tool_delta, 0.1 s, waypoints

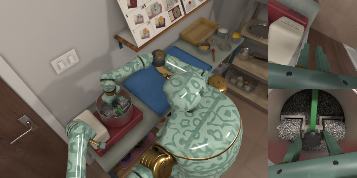R -188 875 581, -1 100 0, -51 0 -86, 50. L -282 791 297, -17 98 11, -52 0 -85, 16. Base. Camera 1078, -6 79 61, 100 8 0

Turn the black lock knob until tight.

R500500500500500501500 L500500500500499500500 B500501500
